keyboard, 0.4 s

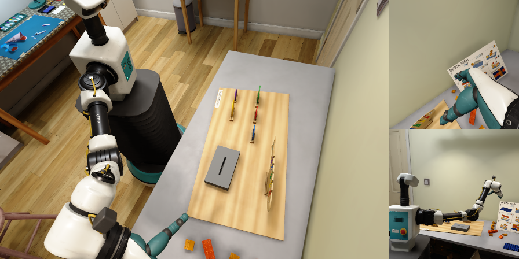R -67 477 20, 72 59 37, 37 13 -92, 96, tips 15 -12 123, 21 106 124, 4 106 125, -13 107 122, -28 104 102. Base. Camera 864, -12 84 53, 99 14 0

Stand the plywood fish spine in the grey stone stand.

> d100 f42 w69 k7 q17 j3
